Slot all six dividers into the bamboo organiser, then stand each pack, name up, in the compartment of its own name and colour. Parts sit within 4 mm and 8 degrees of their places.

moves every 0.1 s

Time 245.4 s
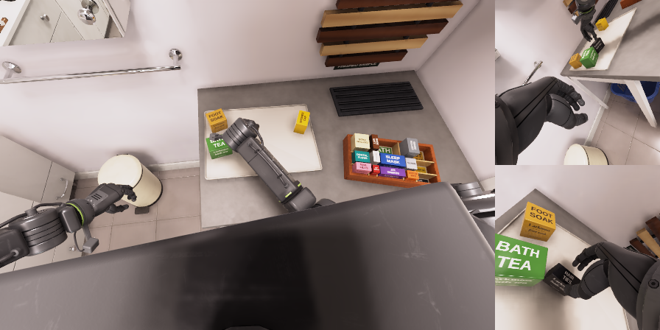C566 R494661347500600500521500598035t513515604i520563606m505564605r492534556l482533550e540620266 L414646286504599509456510411012t513474605i520448605m506449605r491466556l482467550e370555217 E488566

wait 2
R501502499
R501505499500501500500
R501510499
R501513499
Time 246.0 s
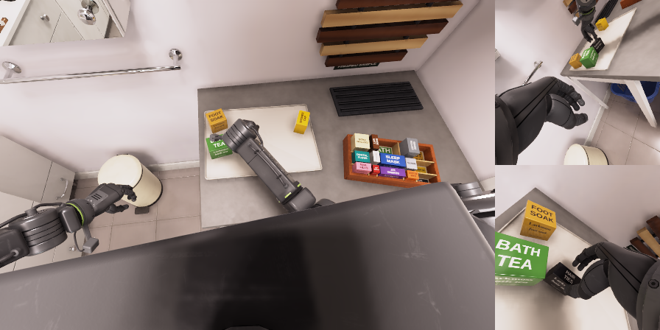C566 R494662347500600500522500598035t513515604i520563606m505564605r492534556l482533550e540620266 L414646286504599509456510411012t513474605i520448605m506449605r491466556l482467550e370555217 E488566

R501514500
R501511500
hold
R501503499
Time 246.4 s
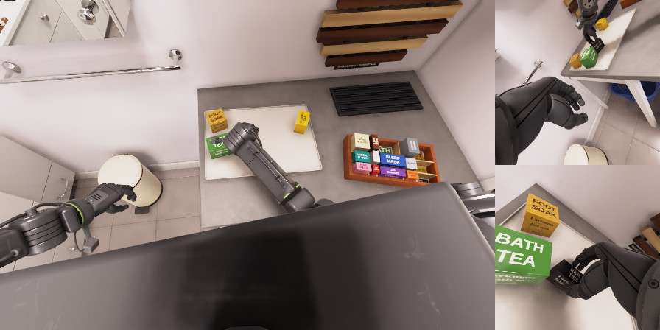C566 R494666347500600500522500597036t513515604i520563606m505564605r492534556l482533550e539620266 L414646286504599509456510411012t513474605i520448605m506449605r491466556l482467550e370555217 E488566

hold
hold
hold
Rt500503500i500497500m500497500
R501500499t500505500i500494500m500495500
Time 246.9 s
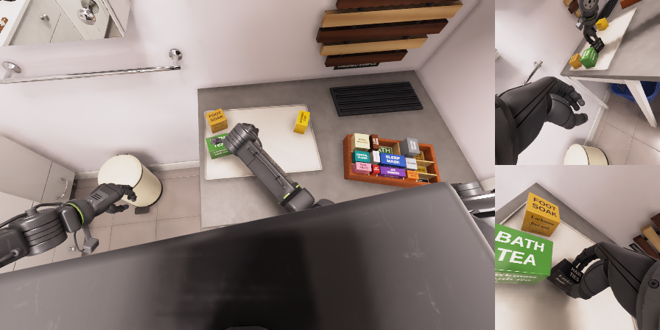C566 R494666347500600500522500597034t513516604i520563606m505563605r492534556l482533550e539620266 L414646286504599509456510411012t513474605i520448605m506449605r491466556l482467550e370555217 E488566

Rt500505500m500495500
Rt500504500i500494500m500495500
R501500500t500504500i500494500m500495500
Rt500499500i500499500m500495500
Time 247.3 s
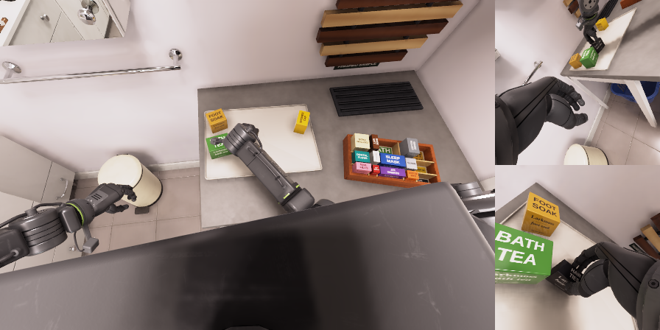C566 R494666347500600500522500597024t513520605i520556606m505557605r492534556l482533550e539620266 L414646286504599509456510411012t513474605i520448605m506449605r491466556l482467550e370555217 E488566

Rt500503499i500498499m500499499
Rt501508498i499496499m500498499r500500498l500500499
Rt501514497i499494498m500497498l500500498
R501498499m500495498r500500497
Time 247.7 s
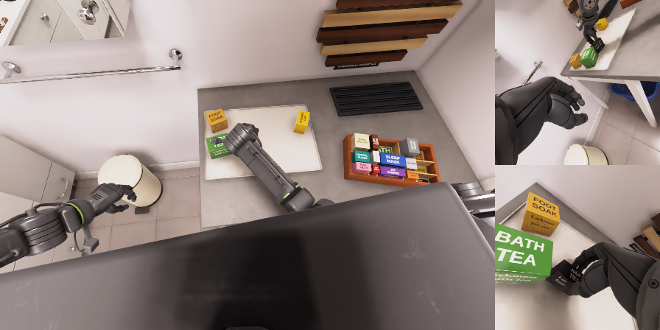C566 R494667347500600500522500597023t513521604i520556606m505557605r492534554l482533549e539620266 L414646286504599509456510411012t513474605i520448605m506449605r491466556l482467550e370555217 E488566

R501492499i499493498l501500498
R502482499r500500498l501501498
R506468498r500500498
R512454497r500500498l500500498e500502494
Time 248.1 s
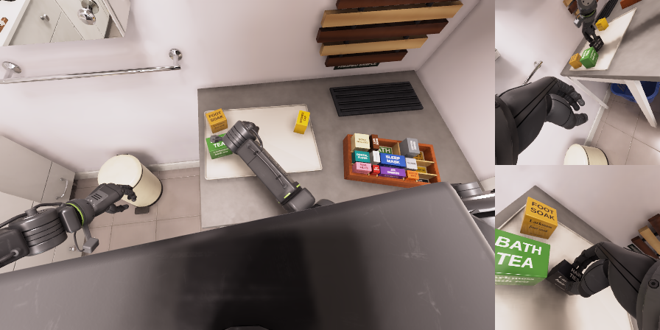C566 R495662347500600500522500598022t513521604i520556605m505556605r492534552l483534546e540620266 L414646286504599509456510411012t513474605i520448605m506449605r491466556l482467550e370555217 E488566

R527446493501500500500e489503476
R544444489501499499500r500500498l500500498e478503460
R564455484e486503454
R579468481502499498500r499500498e505504457
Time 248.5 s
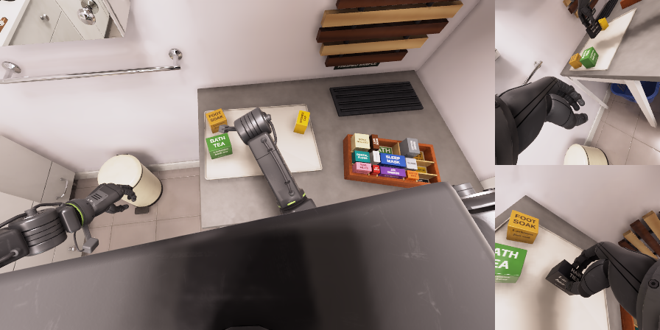C566 R502647345500600501521499598022t513521604i520556605m505556605r492534550l482534544e536621256 L414646286504599509456510411012t513474605i520448605m506449605r491466556l482467550e370554217 E488566

R587482479502500497500e534505465
R590492479502499497500e556504470
R590497479502499497500r500501499l500501499e566500471
R589499479502499498500e579492472
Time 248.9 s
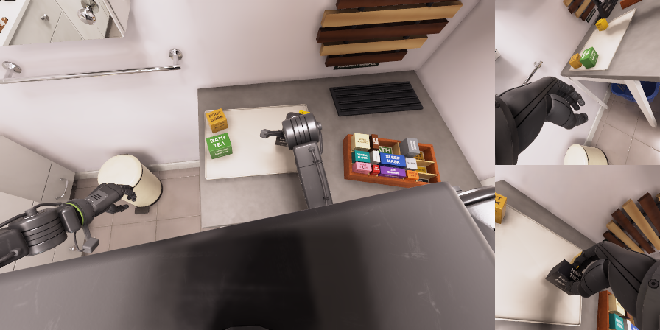C566 R532642338502600503520497598022t513521604i520556605m505556605r491534548l482534544e549622246 L414646286504599509456510411012t513474605i520448605m506449605r491466556l482467550e370555217 E488566

R587498479502499498500e578486470
R587498479502499498500e573480468
R587498479502499498500
R587499479502499498500
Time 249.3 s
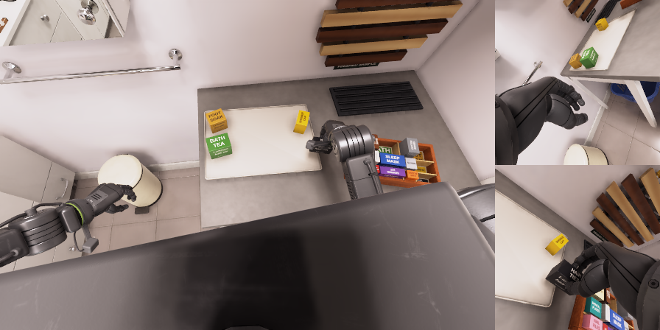C566 R559642332503600505519494598022t513521604i520556605m505556605r492535548l482535543e572617236 L414646286504599509456510411012t513474605i520448605m506449605r491466556l482467550e369555217 E488566

R587499480503499498500
R587499480503499498500
R588499479503499498500
R588499479502499498500
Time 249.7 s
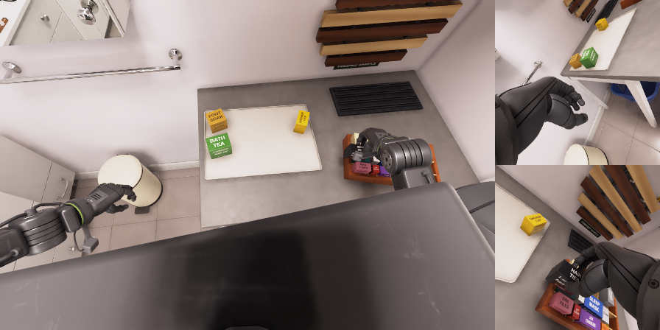C566 R586642326505600508517492598022t513521604i520556605m505556605r492535548l482535543e587607225 L414646286504599510456510411012t513474605i520448605m506449605r491466556l482467550e369555217 E488566

R588499479502499498500e532465477
R587498480502499498500
R587499480503499498500
R586499480
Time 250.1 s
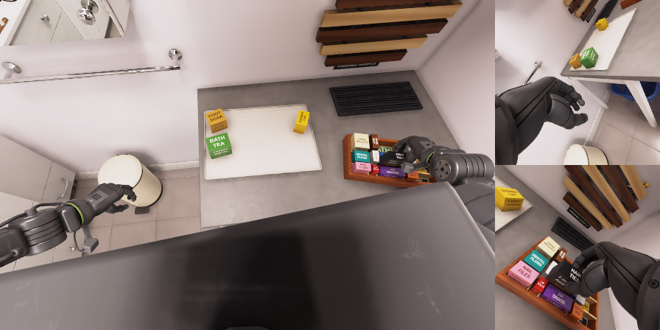C566 R613642320506599510515489598022t513521604i520556605m505556605r492535548l482535543e598595219 L414646286504599510456510411012t513474605i520448605m506449605r491466556l482467550e369555217 E488566

R585502480503500498500
R582507481503500498500e518481505
R570518483e509496511
R554528486
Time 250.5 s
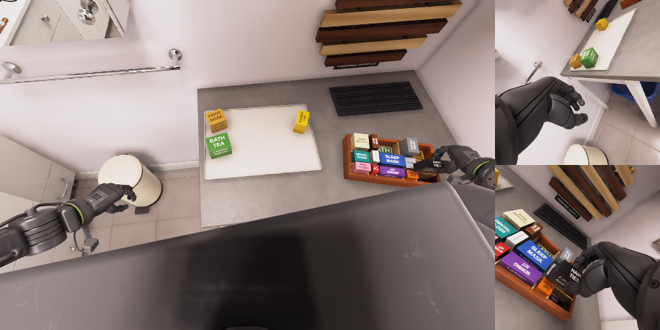C566 R639644314507599513514486598022t513521604i520556605m505556605r492535548l482535543e605587220 L414646286504599510456510411012t513474605i520448605m506449605r491466556l482467550e369555217 E488566

R534530491501500499500
R517527495
R507517498500500499500
R501509499
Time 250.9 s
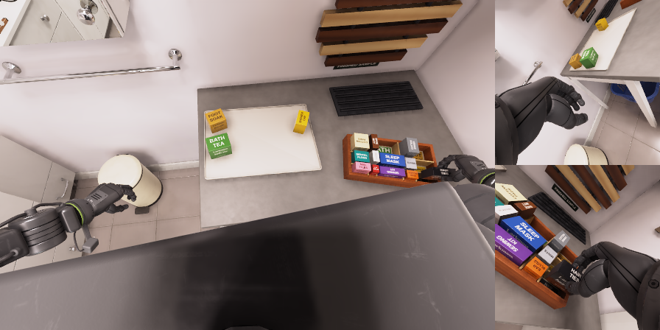C566 R648652312508599514514485598022t513521604i520556605m505556605r492535548l482535543e605590224 L414646286504599509456510411012t513474605i520448605m506449605r491466556l482467550e369555217 E488566

hold
hold
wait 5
R499500500
R498500500
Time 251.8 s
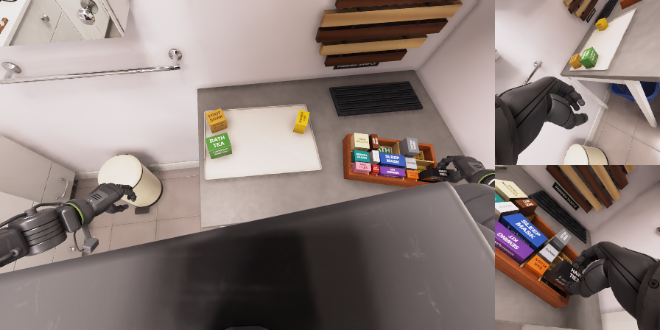C566 R648653312508599513514486598022t513521604i520556605m505556605r492535548l482535543e605590224 L414646286504599510456510411012t513474605i520448605m506449605r491466556l482467550e369555217 E488566

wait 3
R500499499
hold
hold
R500500500501501500500
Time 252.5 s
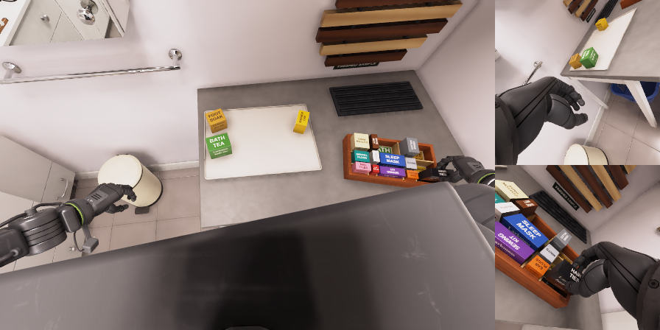C566 R648653312508599513514486598022t513521604i520556605m505556605r492535548l482535543e605590224 L414646286504599510456510411012t513474605i520448605m506449605r491466556l482467550e369555217 E488566

R499502500502502500500
R499504500
R499505500
R500505500
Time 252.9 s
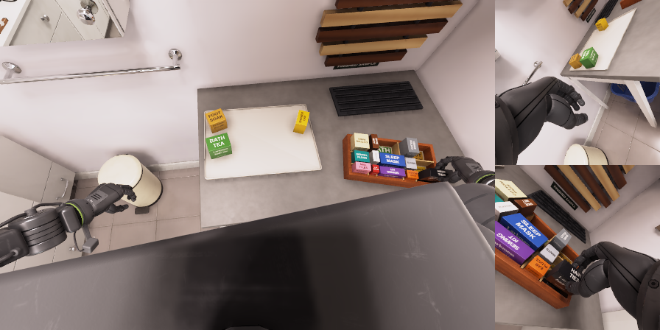C566 R647654312509599515516484597022t513521604i520556605m505556605r492535548l482535543e604591224 L414646286504599510456510411012t513474605i520448605m506449605r491466556l482467550e369555217 E488566

R500504500
R500503499
R499502498
R497501497
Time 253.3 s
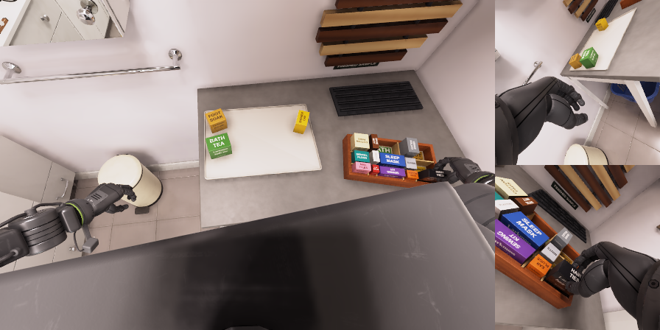C566 R647655312509599515516484597022t513521604i520556605m505556605r492535548l482535543e603592224 L414646286504599509456510411012t513474605i520448605m506449605r491466556l482467550e369555217 E488566

R496501497
R497501497
R498503499499500501500
R501507501497500502500
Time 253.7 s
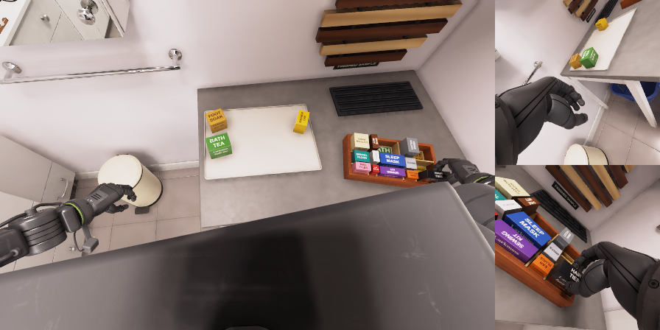C566 R647656311509599515516484597022t513521604i520556605m505556605r492535548l482535543e603592224 L414646286504599510456510411012t513474605i520448605m506449605r491466556l482467550e369555217 E488566

R502511504494500504500
R504514505492500505500
R505516507490500506500
R505516506491501505500
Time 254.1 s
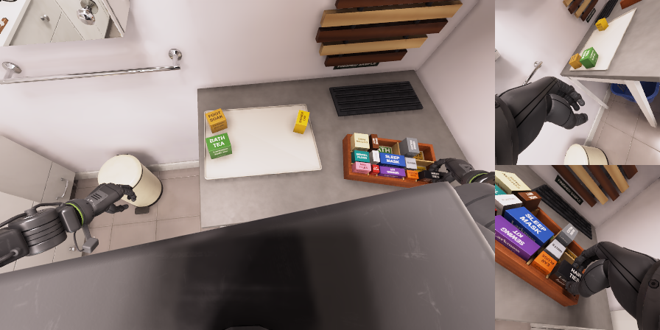C566 R647660313504600508517492598022t513521604i520556605m505556605r492535548l482535543e605592229 L414646286504599510456510411012t513474605i520448605m506449605r491466556l482467550e369555217 E488566

R504514504493501504500
R502511502
R501508500498500501500
R500504500
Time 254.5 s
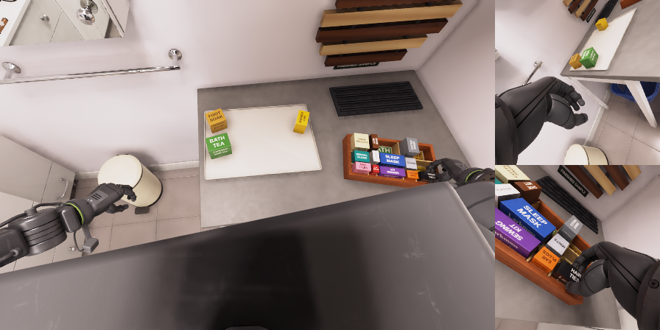C566 R648664314500600501518499598022t513521604i520556605m505556605r492535548l482535543e607592234 L414646286504599509456510411012t513474605i520448605m506449605r491466556l482467550e369555217 E488566

hold
hold
hold
hold
Rt501506499i500497500m500498500
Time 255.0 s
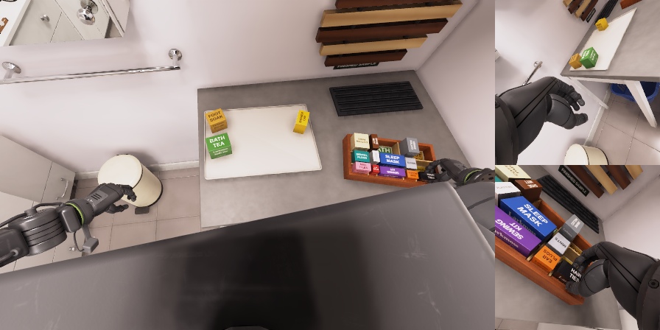C566 R648665314500600501517499598022t513521604i520556605m505556605r492535548l482535543e607593235 L414646286504599509456510411012t513474605i520448605m506449605r491466556l482467550e369555217 E488566

R500498499t500499500i500499500m500499500
Ri500501500m500501500
R500496499t500499500i500502500m500502500
R499490500t500499500i500503500m500503500
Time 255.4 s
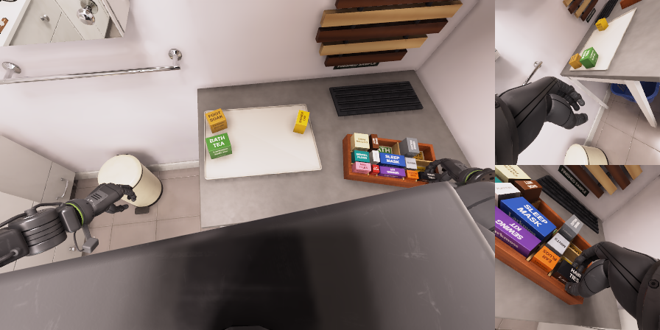C566 R648664314500600501517499598026t513519604i520557606m505558605r492535548l482535543e607592234 L414646286504599509456510411012t513474605i520448605m506449605r491466556l482467550e369555217 E488566

R498483500t500497500i500503500m500503500
R494472501t500492500i500509500m500508500r500500502l500500502
R487464502500499500500t500487500i500513500m500513500r500499505l500499503
R472467505500498500500t500484500i500517500m500517500l500498505
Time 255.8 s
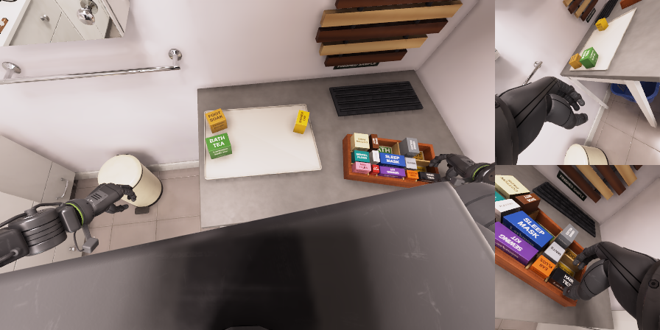C566 R646655314500600501517499599047t512509605i520569606m506569605r492534551l482534545e608589231 L414646286504599509456510411012t513474605i520448605m506449605r491466556l482467550e369555217 E488566

R456476507500496500500r500500502
R439487510500495500500r500500502l500500502
R427494512500494501500l500500501
R419498514500494501500r500500502l501500501
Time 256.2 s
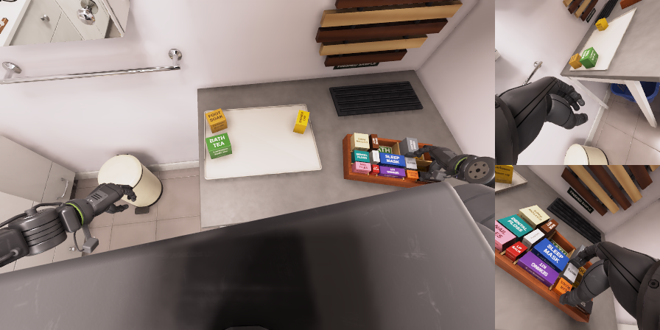C566 R628651317501600501512499599066t512500605i520578606m506578605r492534554l482533548e607588225 L414646286504599509456510411012t513474605i520448605m506449605r491466556l482467550e369555217 E488566

R416499515500494501500r500500502
R415499515500494501500l500500501
R415499515500493501500l500500501
R416499515500493501500
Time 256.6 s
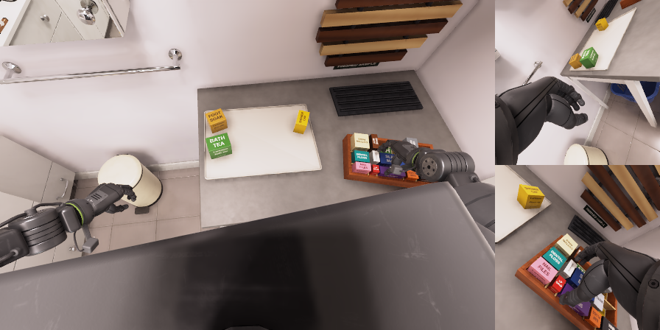C566 R605651321501600500506500600066t512500604i520578606m506579605r492534555l482533550e601596225 L414646286504599509456510411012t513474605i520448605m506449605r491466556l482467550e369555217 E488566

R416499515500493501500
R416499515500493501500
R415499515500493501500
R415499515500493500500
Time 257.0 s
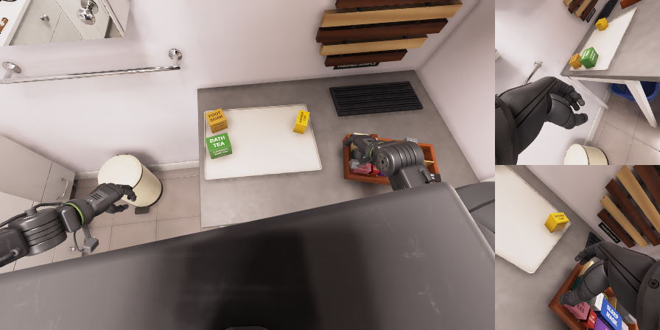C566 R575651327500600500498500600066t512500604i520578606m506579605r492534555l482533550e592605229 L414646286504599509456510411012t513474605i520448605m506449605r491466556l482467550e369555217 E488566

R416499515500493500500
R416499514500493500500
R416499514501493501500
R416499514501493501500
